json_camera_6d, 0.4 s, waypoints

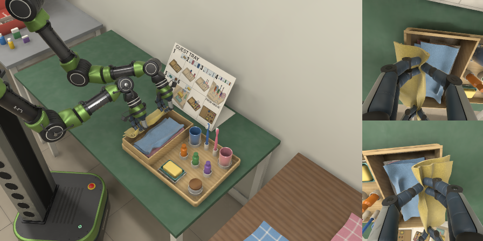R -192 37 1612, 0 70 72, -74 -49 47, 0, tips 0 -7 142, 12 9 145, -12 12 145. L -77 -53 1698, 0 69 72, 74 49 -47, 0, tips 0 5 142, 12 -11 145, -12 -9 145. Base. Camera 1312, 0 -69 -72
{"right": {"position": [-0.192, 0.037, 1.612], "rotation": [-0.676, 0.529, -0.513, -0.737, -0.487, 0.469], "gripper": 0.000, "thumb": [0.000, -0.007, 0.142], "index": [0.012, 0.009, 0.145], "middle": [-0.012, 0.012, 0.145]}, "left": {"position": [-0.077, -0.053, 1.698], "rotation": [0.677, -0.528, 0.513, 0.736, 0.489, -0.467], "gripper": 0.000, "thumb": [0.000, 0.005, 0.142], "index": [0.012, -0.011, 0.145], "middle": [-0.012, -0.009, 0.145]}, "base": [0.000, 0.000, 0.000]}

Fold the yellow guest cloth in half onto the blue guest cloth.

{"right": {"position": [-0.188, 0.041, 1.610], "rotation": [-0.677, 0.529, -0.512, -0.736, -0.486, 0.471], "gripper": 0.000, "thumb": [0.000, 0.002, 0.138], "index": [0.012, 0.000, 0.141], "middle": [-0.012, 0.004, 0.142]}, "left": {"position": [-0.073, -0.049, 1.697], "rotation": [0.677, -0.528, 0.513, 0.736, 0.488, -0.469], "gripper": 0.000, "thumb": [0.000, -0.003, 0.138], "index": [0.012, -0.002, 0.142], "middle": [-0.012, -0.001, 0.141]}, "base": [0.000, 0.000, 0.000]}
